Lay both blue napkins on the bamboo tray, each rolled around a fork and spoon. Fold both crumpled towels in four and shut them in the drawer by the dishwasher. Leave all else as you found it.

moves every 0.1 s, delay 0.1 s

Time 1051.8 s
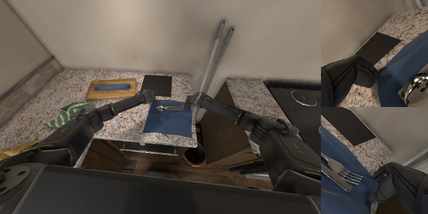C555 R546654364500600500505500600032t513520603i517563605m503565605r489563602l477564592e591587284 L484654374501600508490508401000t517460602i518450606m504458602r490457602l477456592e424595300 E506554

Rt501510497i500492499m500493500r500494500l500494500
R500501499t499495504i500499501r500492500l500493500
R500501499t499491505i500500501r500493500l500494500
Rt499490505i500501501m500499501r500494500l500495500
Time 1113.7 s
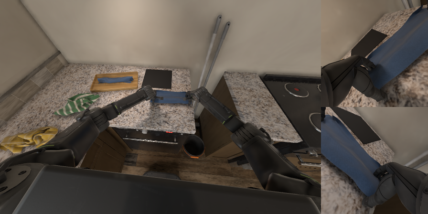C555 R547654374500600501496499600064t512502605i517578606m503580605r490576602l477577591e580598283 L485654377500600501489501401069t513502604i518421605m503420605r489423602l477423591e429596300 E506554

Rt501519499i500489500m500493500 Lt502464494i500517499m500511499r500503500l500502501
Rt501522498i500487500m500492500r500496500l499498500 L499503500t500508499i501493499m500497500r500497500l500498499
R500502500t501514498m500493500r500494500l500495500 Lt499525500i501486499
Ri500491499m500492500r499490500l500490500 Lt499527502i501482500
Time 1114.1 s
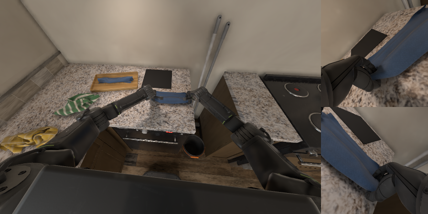C555 R547654374500600501496499600040t513519604i518570606m503573605r490573602l477574592e580597283 L485654377500600501489501401026t514472603i517437605m503430605r489426603l477425592e429596301 E506554

R500501498t500499500m500492500r499489500l500490500 L499502498t499517499i500492499
R500501498t499497500l500492500 Lt500510499i500499500
Rt499496501i500499500m500498500r500497500l500497500 Lt500504499i500505500m500501500r500502500l499499500
Rt499491502i500505501m500504501r500505500l500503501 Lt500498500
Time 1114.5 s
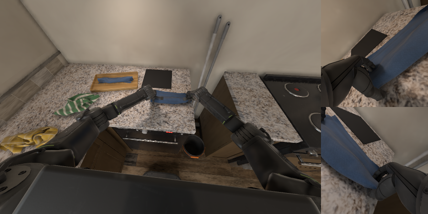C555 R547654374500600501496499600028t514523603i518562605m503564605r489561602l477563592e580598283 L485654377500600501489501401066t513500604i518420605m503423605r489422603l478425591e429596300 E506554

Rt499485502i500510501m500509501r500512500l500512500 Lt500495500m500502500
Rt500485501i500512501m500510501r500512500l500513499 L499502499t500495501
Rt500489499i500511499m500509500r500509500 Lm500502501l500499500
Rt500493499i500508499m500507500
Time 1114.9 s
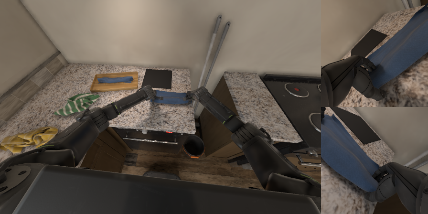C555 R547654374500600501496499600047t512510605i518570606m503570605r489571602l477572592e580598283 L485654377500600501489501401061t513498604i518425605m503424605r489424603l477424591e429596300 E506554

Rt500497499m500505500 Lm501502501
Rt500499500i500501500m500504500l500501500 Lt500498500
Rt500505500i500497500m500500501r500495500l500496500 Li500502500m500501500r500504500l500503500
Rt501512500i500492500m500496500r500494500l500495500 Lt500490500i500506500m500503500r500507500l500505500
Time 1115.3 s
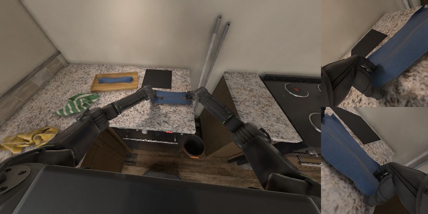C555 R547654374500600501496499600060t512504604i518577605m503576605r489575602l477576591e580598283 L485654377500600501489501401060t513497604i518425605m504425605r489424603l477424591e429596301 E506554

Rt500503500i500498500m500499500r500498500l500498500 Lt501479499i499512500m500506500l500505500
Rt500509499i500494500m500496500r500497500l500497500 Lt502470496i499515499m500509499r500504500l500502499
Rt500514498i500491500m500494500r500496500l500496500 Lt502477497m500508499r500505500l499502499
Rt500512499i500492500 Lt500510500i500493500m500499500r500498500l499495499
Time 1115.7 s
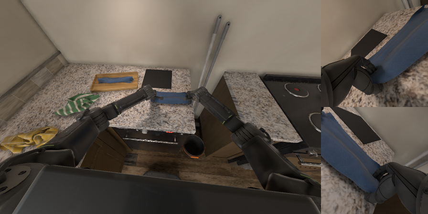C555 R547654374500600501496499600047t513513604i518571605m503573605r489570602l477571592e580598283 L485654377500600501489501401030t514477603i517438605m504432605r489431603l478432594e429596301 E506554

R500502499t500506500i500494500m500495500r500495500l500496500 Li501488501m500495501
Ri500496500m500496500r500494500l500495500 L499501498t499518502i501485501l500495499
R500501499t500498500m500496500r500494500l500495500 Lt499512501i501490500m500496501l500497499
Rt500498500l500496500 Lt499509500i500495500
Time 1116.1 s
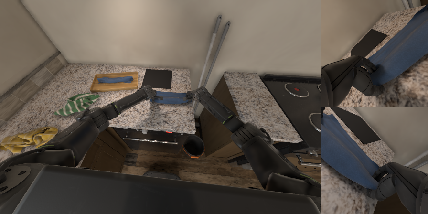C555 R547654374500600501496499600031t513522604i518565605m503567604r489563603l477564592e580598283 L485654377500600501489501401048t513489604i518427605m504429605r489429603l477428592e429596300 E506554

Rt500497500i500499500r500499500l500499500 Lt499505500i500504500m500500501r500501500l500501500
Rt500494501i500501500m500501501r500503500l500503500 Li500507500m500501501l500500499
Rt500491501i500504500m500503501r500507500l500507500 Ll500501500
Rt500491501m500504501r500508500l500508500 Lt500498500i500503500m500501501l500500499
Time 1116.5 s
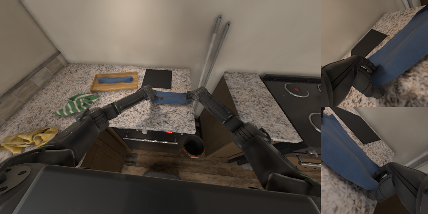C555 R547654374500600501496499600035t513517604i518564605m503565605r489562603l477564592e580598283 L485654377500600501489501401053t512495604i518429605m503429605r489430603l478431593e429596300 E506554

Ri500505500l500505500 Lt500496500m500502500l499498499
Rm500504501 Ll499497498
Rm500504501 Ll499496498
Ri500502501 Lt500497500m499502500l499497498
Rt500501500i500498501m500500501r500498500l500499500 Lt500498500m500501500r500504500l499498498
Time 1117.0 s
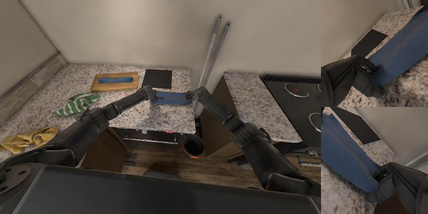C555 R547654374500600501496499600045t513511605i518569605m503567605r489569602l477570592e580597283 L485654377500600501489501401050t512492604i518431605m503430605r489430603l478432593e429596300 E506554

Rt500506499i500497500m500499500r500495500l500495500 Lt501489500i500505500m500503500r500506500l499502498
Rt501515498i500493499m500496499r500494500l500494500 Lt502476496i499512498m500506499l499503498
Rt501523495i500488498m500494499 Lt503465491i499518497m500510498r500504500l500503499
Rt502526493i500485498m500491499r500496500l500496500 Lt502474493m500509498r500505500l500505500
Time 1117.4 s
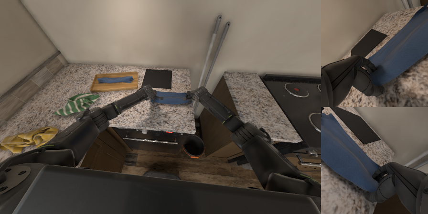C555 R547654374500600501496499600038t513516604i517567605m503566605r489565603l477566592e580598283 L485654377500600501489501401039t513486604i518436605m503433605r489435603l477434592e429596301 E506554

Rt501514496i500489498r500495500l500495500 L500502499t500492498i500508499m500507500r500508500l500508500
Rt500502500i500495500m500495500r500494500l500494500 Lt499505503i500503500m500505501r500509500l500509500
Rt499494503r500493500l500493500 Lt499509504i500501501m500502501r500507500l500507500
Rt499492504i500501501 Lt499508503m500501501r500505499l500505500
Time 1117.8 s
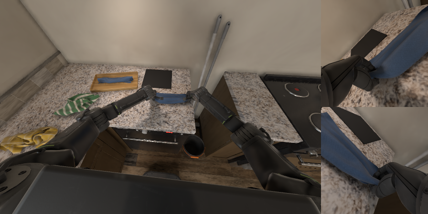C555 R547654374500600501496499600006t514537599i518554603m503557604r489559603l477560592e580598283 L485654377500600501489501401007t514464600i517447603m503443604r489443603l477441592e429596300 E506554

R500501499t499493503m500499501r500496500l500496500 Lt499506502i500499501m500501501r500504499l500504500
Rt499495502r500497500 Lt500504502
Rt500496501i500501501l500498500 Lt500503501m500500501
Rt500497501i500502501r500499500l501500500 Lt500504501i501498501m500499501l500499500
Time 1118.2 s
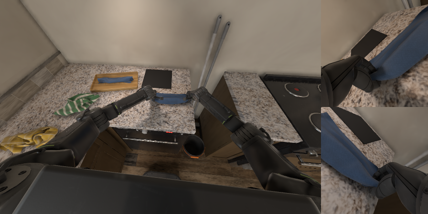C555 R547654374500600501496499600015t513528603i518554604m503556604r489553603l477554592e580598283 L485654377500600501489501401013t513472603i517448604m503445604r489449602l477447592e429596300 E506554

Rt500494501i500505501m500503501r500505500l500504500 Lt500507501i501494501m500496501r500495501l500494501
Rt500491501i500507501m500506501r500509500l500509500 Lt500511501i500491501m500493501r500490501l500490500
R500502499t500490501i500508501m500507501l500509500 Lt500511501i500490501m500492501r500488500l500490500
Rt500491500i500507500m500507500r500507500l500507500 Lt500510501i500491501m500493501l500493499
R500502499t499493500i500506501m500505501 Lt499508501i500493501m500494501
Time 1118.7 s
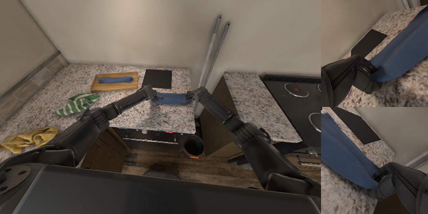C555 R547654374500600501496499600027t513520605i518559605m503559605r489560603l477561592e580598283 L485654377500600501489501401026t513479604i517441605m503440605r489440603l477439592e429596301 E506554

Ri500505501m500504501 L499502499t499507500i500495500
R500501499i500504501 Lt499506500i500496500
Rt500505500i500499500m500501500r500496499l500496500 Lt500500501i500500499m500499500r500502500l500503500
Rt501515498i500494499m500497500r500494499l500494500 Lt501488499i500507500m500503500r500506500l500505500
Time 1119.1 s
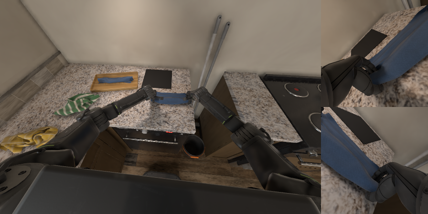C555 R547654374500600501496499600037t512513605i517563606m503563605r489563603l477565592e580598283 L485654377500600501489501401038t512486604i517435605m503436605r489436602l476435591e429596301 E506554

Rt502526493i500487497m500494498l500495500 Lt502475495i500514498m500506499
R500501500500500500500t504534486i500481494m500490497l500497500 Lt504463487i500519496m500510498
Rt503528487i499483495m500490498r500496500l500497500 Lt504467485i500518494m500510497r500503500l501503500
R500500499t502514494i499490497m500493499r500496500l500496500 L499500499501500500500t502482491i499512496m500508498r500505500l501505500
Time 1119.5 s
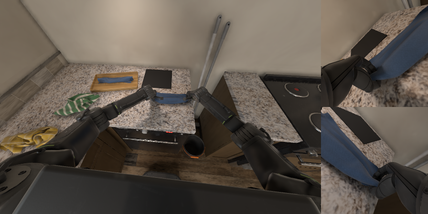C555 R547654374500600501496499600005t514537599i518551603m504557603r489558602l477559592e580598283 L485654377500600501489501401009t514465600i518447604m503442604r489442602l476440591e429596300 E506554

R500500498501500500500t502511496i499489497m500494500r500495500l500495500 L499501498t501488495m500506499r500505500l500506500
Rt501508497i500489497r500495500l500495500 Lt501491497i499510497m500504500r500504500
R500501499501500500500i500488497m500495499r500495500l500495500 Lt502488494i500513496m500505499r500503500l500503500
R500501499501500500500t501504498i500490497m500496499 L499502499501500500500t502490496r500503500l500503500
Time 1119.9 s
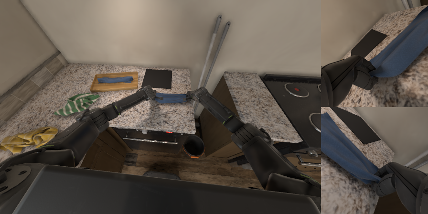C555 R547654374500600502495498600000t514542598i517552604m503552604r489552602l476554592e580598283 L485654377500600502489502401000t514460599i517447604m503447604r489447602l477446591e429597300 E506554

R500502499501500500500t501507498i500488497m500495499r501497500l501497500 Lt502486493i500515495m501507498r500503500
R500502498502500500500i500489497 L499502499502500500500i499515495l500502500
Rt502516492i499484494m501493498 Lt502482490i499517494m501508498r500502500l500502500
R500502498502500500500t502517491i499483493m501492497r500498500l500498500 L500502499502500500500t502481489i499518493m500508497
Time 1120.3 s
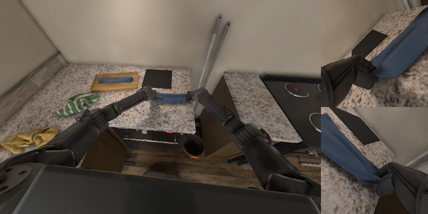C555 R547654374500600503495497600000t514541600i518551605m503551604r490548602l477550592e580598282 L484654377500600503489503401000t515460599i518447605m504448604r489450602l477449591e428597300 E506554

R500502499502500500500t502519489i499481492m500491496 L500502499502500500500i499519493m500508497r500502500l500502500
Rt503519488m500491496r500498500l500498500 Lt502480488m500509496
R500502499501500500500i498480492 L500502499501500500500i498520492r500502500
R501502499501500500500t502519488m501491496 L500502499501500500500t502479488l500501500
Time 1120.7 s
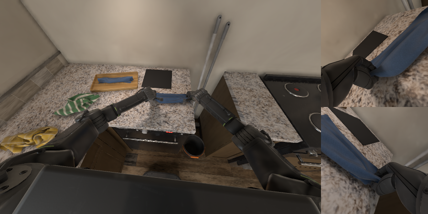C555 R547654374500600506495494600000t515542599i518551605m503551605r490546602l477548592e581599281 L485654377501600506489506401000t515460600i519448605m504448605r489452602l476451591e428597299 E506554

Rr500499500l500499500 Lm500509496
R500501499t501519488m500491496 Lt502479487i492516493m500510496r500501500l500501500
Rr500499500l500499500 Lt502479487r500501500l500502500
hold
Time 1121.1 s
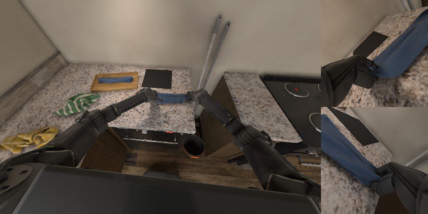C555 R547654374500600507495493600000t516543599i524549605m504549604r490545602l477547592e581599281 L485654377501600507489507401000t515459600i525451604m503449605r489454602l476452591e428598299 E506554

R500502499t501519488r500499500l500499500 Li494518492r500501500
hold
hold
Lt503479487i491515493m501511496r500501500
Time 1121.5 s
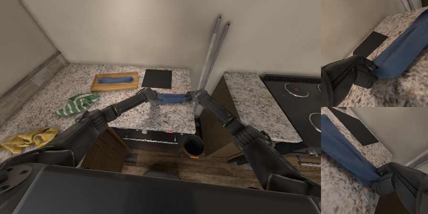C555 R547654374500600507495493600000t516543599i524549605m503549604r490544602l477546592e581599281 L485654377501600507489507401000t514458600i526452604m502449605r489455602l476453591e428598299 E506554

hold
Li493517493
Li497520492
Ll501501500
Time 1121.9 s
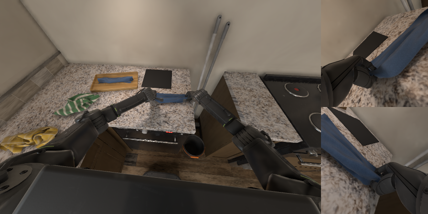C555 R547654374500600507495493600000t516543599i525549605m503549604r490544602l477546592e581599281 L485654377501600507489507401000t512457599i520450605m501449605r489455602l476453591e428598299 E506554

Lr500501500
Lt505480487m502511495
hold
hold
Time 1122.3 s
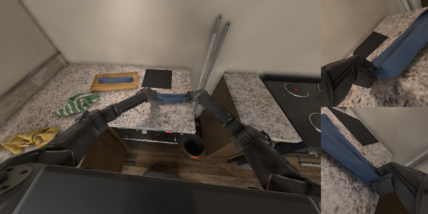C555 R547654374500600507495493600000t516543599i525549605m503549604r490544602l477546592e581599281 L485654377501600507489507401000t512457599i521451605m501449605r489456602l477454591e428598299 E506554

hold
Li496520491
hold
hold
hold
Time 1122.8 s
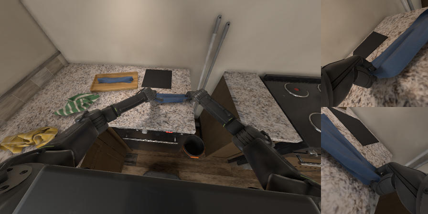C555 R547654374500600507495493600000t516543599i525549605m503549604r490544602l477546592e581599281 L485654377501600507489507401000t510456599i518450606m501449605r489456602l477454591e428598299 E506554

R500499499 L498500500
R500496499 L498497499
R501492499m501491496 L498493499
R501488499t501520488 L498488499501500500500m503512495
R501485498501500500500 L499485499
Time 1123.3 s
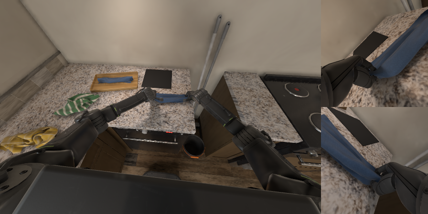C555 R547653374500600507495493600000t516543599i525549605m502548604r490544602l477546592e581599280 L485653376501600507489507401000t510456599i518449606m501449606r489456602l477454591e427597299 E506554

R500484498i492482492r500499500 L498484498l500501500
R500484498l500499500 L499484498
R500484499501500500500i494480491 L499484499t507480488i499522490
R501485499i499477490m502491496 L499485500501499500500m502513494
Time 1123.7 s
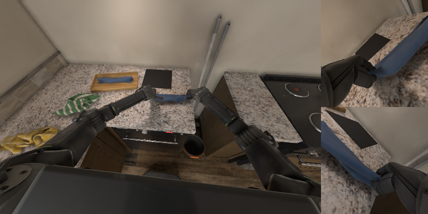C555 R547648374500600508495492600000t513544599i517552606m502548604r490543602l477545592e583598280 L485649376501600508489508401000t510456599i518449606m502448606r489456602l477455591e425596299 E506554

R501487499 L499487500
R501489499 L499489499r500501500
R501492499m501491496 L499492499t506480487i498523490
L499495499
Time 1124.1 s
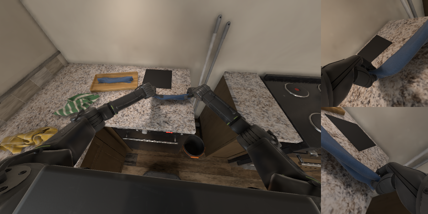C555 R547644374500600508495492600000t516544599i521552606m503548605r490543602l477545592e584597280 L485645376501600509490509401000t510456599i518449606m502448607r489457602l477455591e425595299 E506554

R500497499 L499497499
Lt506479487m502514494l500501500
hold
R500499498r500499500
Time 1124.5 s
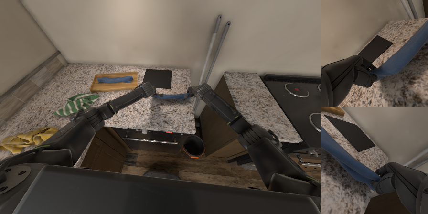C555 R547643374500600508495492600000t516544599i521551606m503548605r490543602l477545592e584597280 L485643377501600509490509401000t511456600i520449606m503448607r489457602l477456591e424595299 E506554

Lm501514493r500501500
R498498498501501500500 L497498499
R494496498 L494496500500501500500
R488493497501502500500 L488493501
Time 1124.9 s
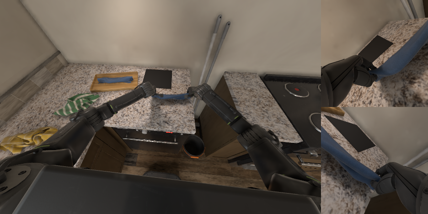C555 R547643374500600508496492600000t516544599i521551606m503548605r490542602l477545592e584597280 L484643377501600509490509401000t512456600i520449606m502448607r489458602l477456591e424595299 E506554

R481491497501503500500 L482490503501502500500
R476489496501503501500 L477488504501502499500
R474487496501503500500 L475487504501502500500
R473487496501503500500 L475487504501502500500
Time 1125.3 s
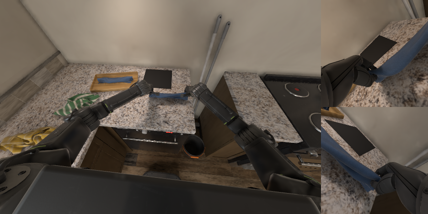C555 R541640373500600510499490600000t516544599i521551606m503548605r490542602l477545592e582598281 L479640378501600509488510401000t512456600i520449606m502448607r489458602l477456591e420594299 E506554

R474487496502503500500 L476487504501502500500e482489499
R474487496502504500500 L476487505501503499500
R474487495502504500500 L475486505
R475487495 L476487504501502500500
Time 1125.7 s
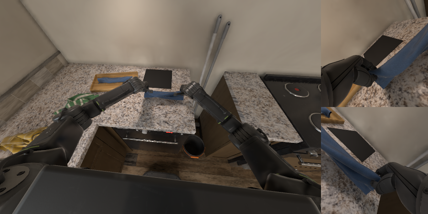C555 R532636372500599511503489599000t516544599i521551606m503548605r490542602l477545592e578598283 L471636380502599510485511402000t512455600i520449606m502448607r489458602l477456591e414590298 E506554

R477488496501503500500e487498508 L478488503501502500500
R481490497 L482490502
R486492497501502501500 L487492502
R491495498 L492494501501501500500
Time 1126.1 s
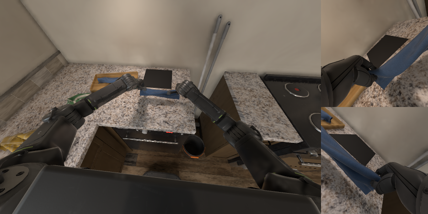C555 R525632371501599512506488599000t516544599i521551606m503548605r490542602l477545592e574598285 L463633381502599511483512402000t512455600i520449606m502448607r489458602l477456591e408588297 E506554

R496497498
hold
hold
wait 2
L500499499
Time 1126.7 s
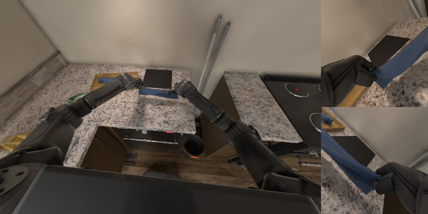C555 R523632371500599513506487599000t516544599i521551606m503548605r490542602l477545592e572598285 L462632382502599512483512402000t512455600i520449606m502448607r489458602l477456591e407587296 E506554

R502499499
hold
hold
hold
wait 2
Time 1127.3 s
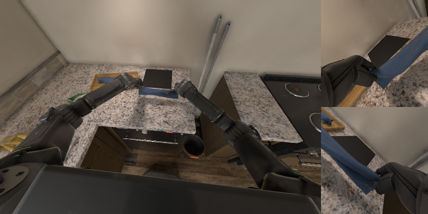C555 R523632371500599513506487599000t516544599i521551606m503548605r490542602l477545592e572598285 L462632382502599512483512402000t512455600i520449606m502448607r489458602l477456591e407587296 E506554

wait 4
B501501501
hold
B501501502
B501501502
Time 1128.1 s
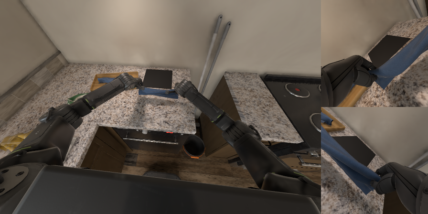C555 R523632371500599513506487599000t516544599i521551606m503548605r490542602l477545592e572598285 L462632382502599512483512402000t512455600i520449606m502448607r489458602l477456591e407587296 E506554

B502502502
B502502502
B503503503
B503503503
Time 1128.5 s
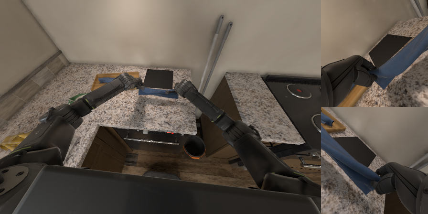C555 R523632371500599513506487599000t516544599i521551606m503548605r490542602l477545592e572598285 L462632382502599512483512402000t512455600i520449606m502448607r489458602l477456591e407587296 E506554

B503503503
B502503503
B503503504
B503503504
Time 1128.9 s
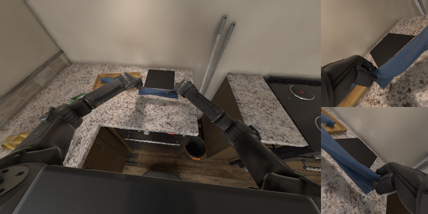C555 R523632371500599513506487599000t516544599i521551606m503548605r490542602l477545592e573598285 L462632382502599512483512402000t512455600i520449606m502448607r489458602l477456591e407587296 E506554

B504503504
B503504504
B504504504
B504504504
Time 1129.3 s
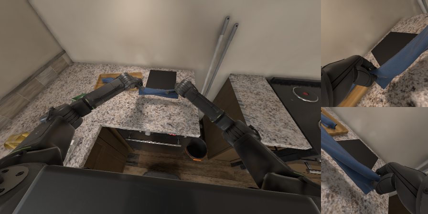C555 R523632371500599513506487599000t516544599i521551606m503548605r490542602l477545592e572598285 L462632382502599512483512402000t512455600i520449606m502448607r489458602l477456591e407587296 E506554

B504504504
B504504505
B504504505
B504504505
